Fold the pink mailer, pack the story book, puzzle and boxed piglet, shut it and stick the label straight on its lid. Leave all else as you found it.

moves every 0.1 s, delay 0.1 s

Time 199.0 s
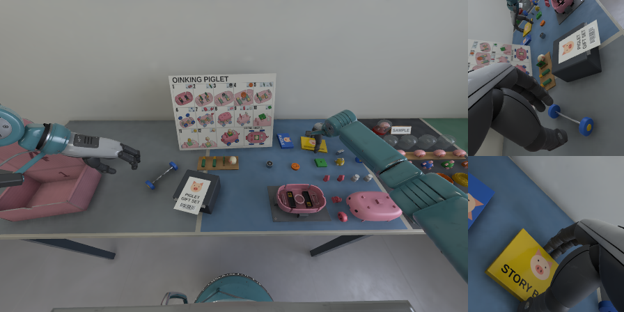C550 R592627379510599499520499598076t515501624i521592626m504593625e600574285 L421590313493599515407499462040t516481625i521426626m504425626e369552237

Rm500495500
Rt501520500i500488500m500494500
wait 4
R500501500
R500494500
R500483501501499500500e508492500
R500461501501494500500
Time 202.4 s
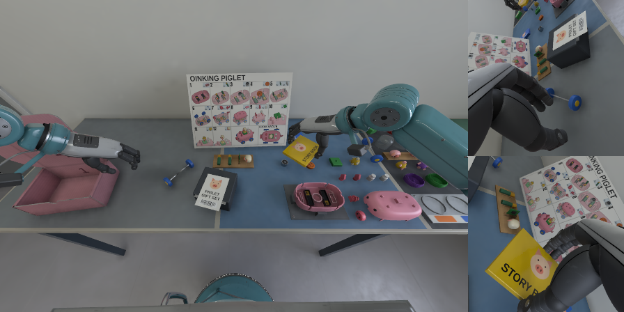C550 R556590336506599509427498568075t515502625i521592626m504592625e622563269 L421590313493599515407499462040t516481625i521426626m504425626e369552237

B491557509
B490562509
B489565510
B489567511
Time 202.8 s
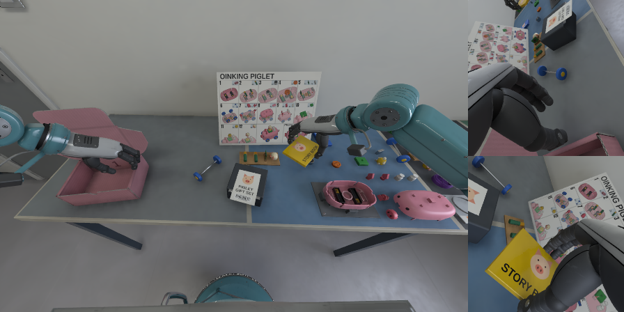C550 R556590336506599509427498568075t515502625i521592626m504592625e622563269 L421589313493599515407499462040t516481625i521426626m504425626e369552237

B489568511
B488569511
Rt500519500i500488500 B488569511
B488569511
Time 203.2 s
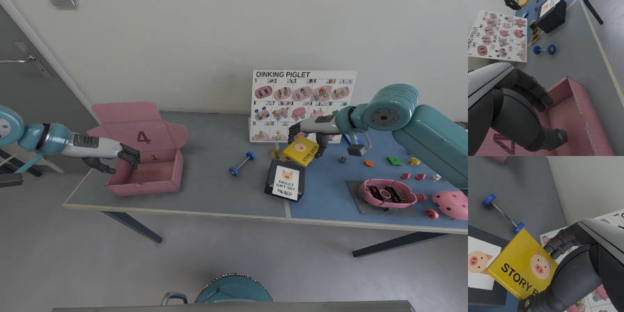C550 R556590336506599509427498568075t515502625i521592626m504592625e622563269 L421590313493599515407499462040t516481625i521426626m504425626e369552237

B489566510
B490563510
B490559510
B491555509
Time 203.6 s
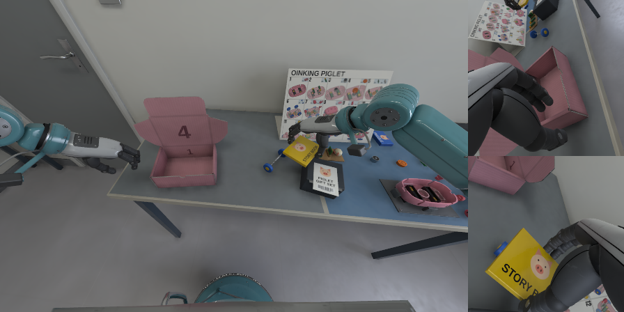C550 R556590336506599509427498568075t515502625i521592626m504592625e622563270 L421590313493599515407499462040t516481625i521426626m504425626e369552237

B492550508
B493544507
B494538506
B495531505
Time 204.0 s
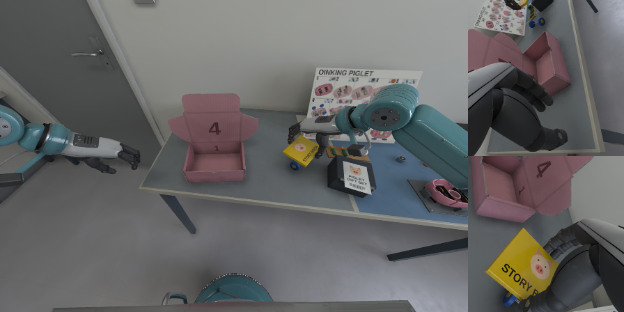C550 R556590336506599509427498568075t515502625i521592626m504592625e622563269 L421590313493599515407499462040t516481625i521426626m504425626e369552237

R501500500 B496523503
B497515502
B499507501
hold
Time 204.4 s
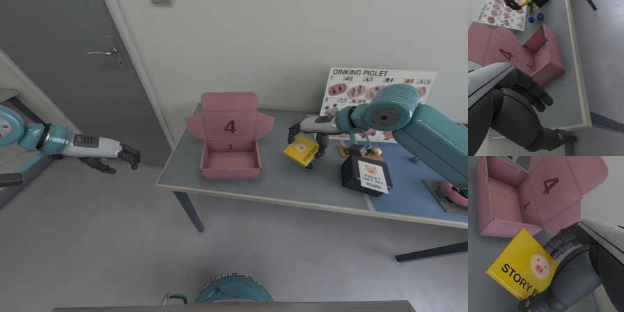C550 R556590336506599509427498568075t515502625i521592626m504592625e622563270 L421590313493599515407499462040t516481625i521426626m504425626e369552237

hold
hold
hold
hold
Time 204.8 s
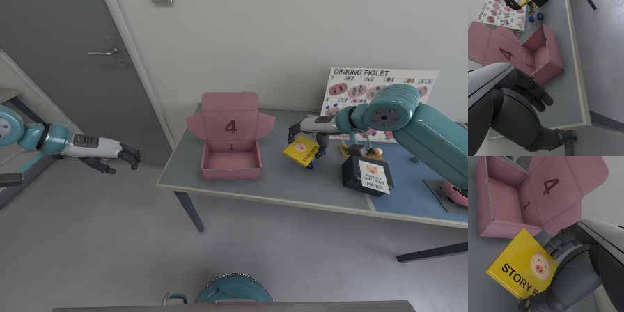C550 R556590336506599509427498568075t515502625i521592626m504592625e622563269 L421590313493599515407499462040t516481625i521426626m504425626e369552237

hold
R478503504500493500500
R456506508500486500500
R446508511500483500500
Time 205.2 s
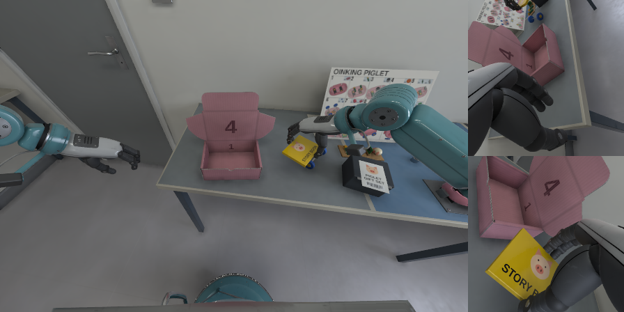C550 R552590336505599509425498566075t515502625i521592626m504592625e620564272 L421589313493599515407499462040t516481625i521426626m504425626e369552237

R447508511500483500500
R447507510501482500500
R446507510501482500500
R446508510500483500500
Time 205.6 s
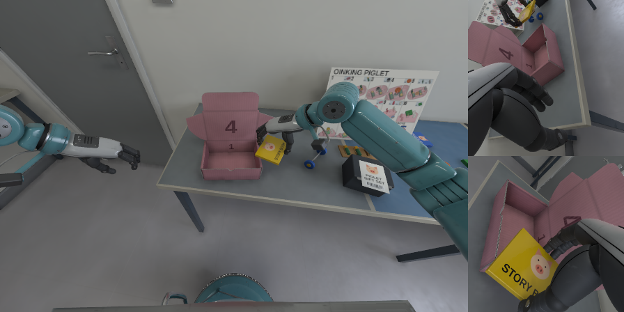C550 R527594341503599510409499541075t515502625i521592626m504592625e599569288 L421590313493599515407499462040t516481625i521426626m504425626e369552237

R447509510500483500500
R449511511501482501500
R453516511501482501500
R467530511500483500500
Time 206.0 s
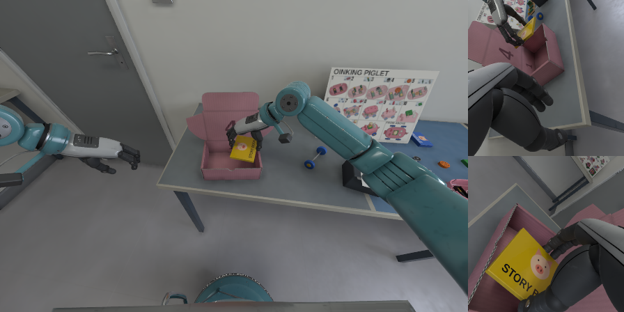C550 R504599345500599510401498516075t515502625i521592626m504592625e579570296 L421590313493599515407499462040t516481625i521426626m504425626e369552237

R482543510500484500500
R494552506500489500500
R499552503501495500500
R501541501
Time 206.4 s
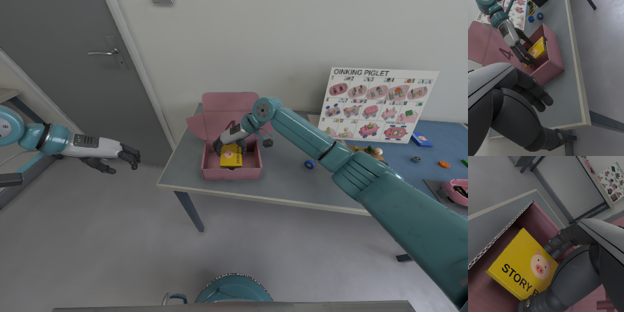C550 R497614348498600510400498497075t515502625i521592626m504592625e571573296 L421590313493599515407499462040t516481625i521426626m504425626e369552237

R501526500
R501512500
hold
hold
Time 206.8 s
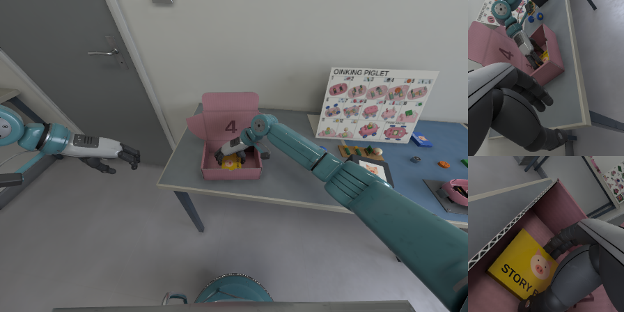C550 R497626348498599511400499496075t514502625i521591626m504592625e568577294 L421590313493599515407499462040t516481625i521426626m504425626e369552237

hold
R500500500
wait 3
Rt501511500i499493500m500496500 L508483512504488497500t500504500i500496500m500497500
Rt500502500i500499500m500499500 L516465524508477495500t500509500i500490500m500491500
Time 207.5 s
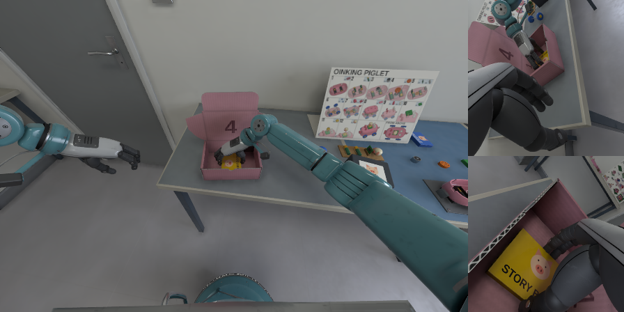C550 R497626348498599511400499496075t514502625i521592626m504592625e569577294 L421589313493599515408499460040t516481625i521426626m504425626e369552238

Rt500499500i500501500m500501500 L519458528509472494500t500514500i500485500m500486500
R500497501t500499500i500502500m500502500 L519458528510472494500t500517500i500483500m500483500
R501482500500502501500t500498500i500502500m500502500 L519459529510472493500t500519500i500483500m500482500
R501463500501504501500t500498500i500502500m500503500 L520458529510472493500t500518498i500486499m500482499
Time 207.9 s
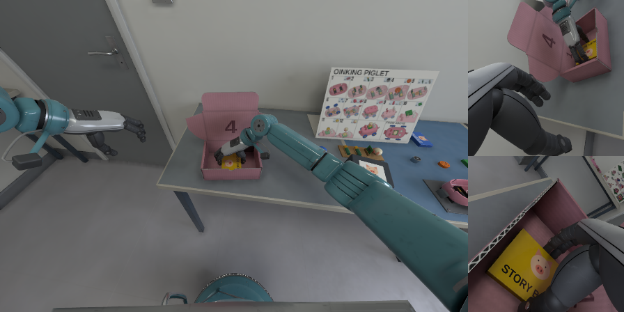C550 R497625348498599510400499497079t514500624i521594625m504594625e569577294 L429571326492596526431514429073t515497625i521408626m504409626e373557249

R502450500502506501500t500494500i500507500m500507500 L520458529510471493500t500512498i500490499
R504444499502508502500t501494500 L519458529510471493500i500494498
R516449498503513503500 L519459529510472494500m500498500
R529459497504519504500 L519461527509474494500
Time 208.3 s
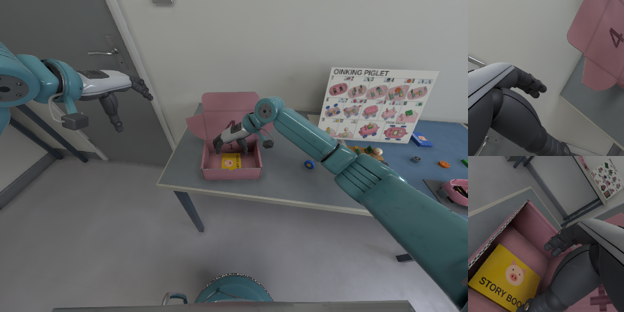C550 R498607348497599513400497505091t514494624i521600625m504600625e574572296 L436556337490593534463529412096t515511623i521396625m504394625e382558266

R541475495505524504500 L513475516506483496500i500499500
R547487494505526505500
R549494494506526505500
R550495494506527505500 L499501500
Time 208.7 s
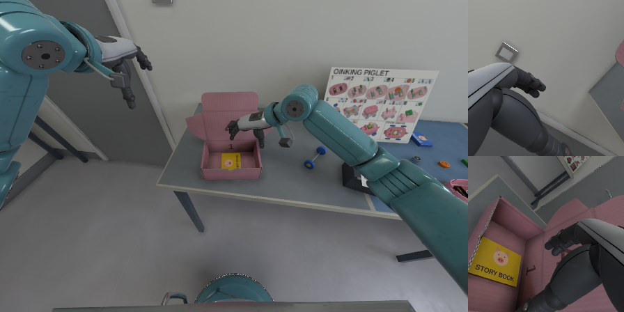C550 R516594347497597523409488541093t515493624i521601625m504601625e597574287 L441545345486591539488538408096t515512623i521394624m504394625e392555279

R550496494506527505500
R549496495506527505500
R547496499506527505500
R544496504506527505500
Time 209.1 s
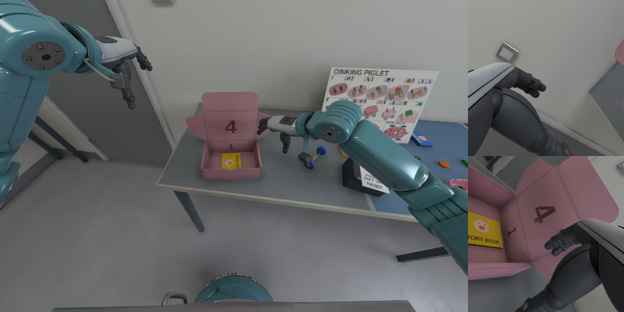C550 R538592346500595532433476571093t515493624i521601625m504601625e611576273 L441545345486591539488538408096t515512623i521394624m504394625e392555279

R536497515506527505500
R527497527506527505500
R519498538506527505500e478511515
R514498542506526504500e472509521
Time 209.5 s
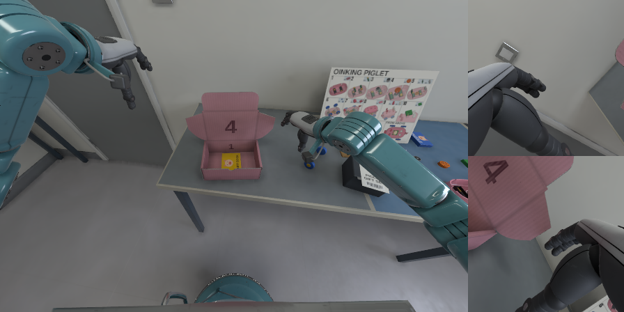C550 R552590354507592539468465588093t515493624i521601625m504601625e609580272 L441545345486591539488538408096t515512623i521394624m504394625e392555279

R506498529504516502500
R501499511501506501500
R499500501500501500500
hold
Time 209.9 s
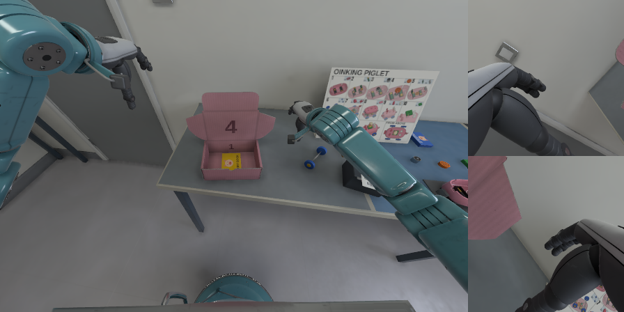C550 R555590364512591541487461591093t515493624i521601625m504601625e603582276 L441545345486591539488538408096t515512623i521394624m504394625e393555279

hold
B500498500
B500493500
B500488501
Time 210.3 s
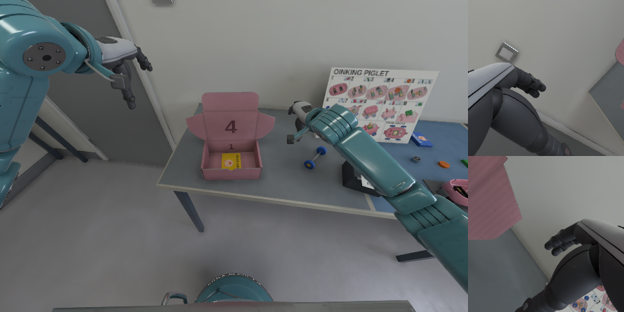C550 R555590364512590541487461591093t515493624i521601625m504601625e603582276 L441545345486591539488538408096t515512623i521394624m504394625e393555279

B500483501
B499478501
B499473501
B500468501
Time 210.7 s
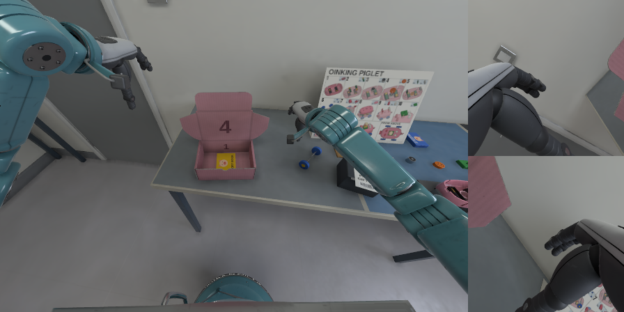C550 R555590364512590541487461591093t515493624i521601625m504601625e603582276 L441545345486591539488538408096t515512623i521394624m504394625e393555279

R501501501 B500464501
R501501501 B499460501
B499456501
B499452502
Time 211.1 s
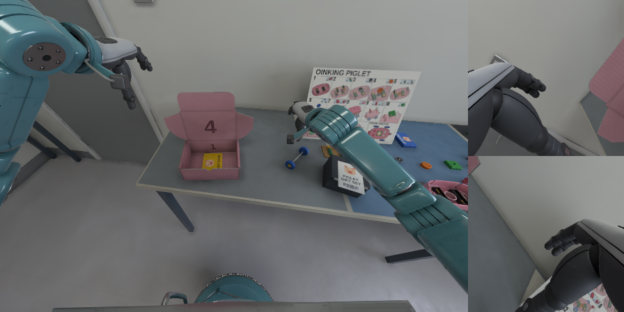C550 R555590364512590541487461591093t515493624i521601625m504601625e606582276 L441545345486591539488538408096t515512623i521394624m504394625e395555279

B500448502
B500445502
B499442502
B499439502
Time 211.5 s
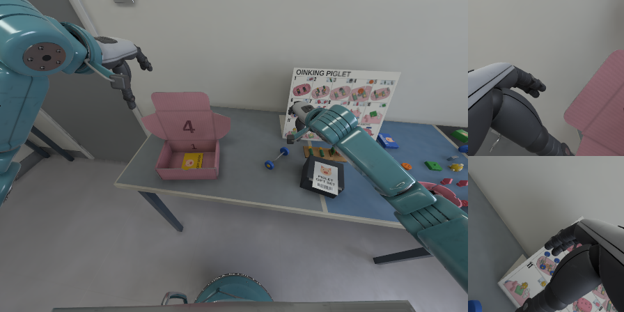C550 R555590364512590541487461591093t515493624i521601625m504601625e603582276 L441545345486591539488538408096t515512623i521394624m504394625e393555279

B499436502
B499433503
B499431503
B499430502
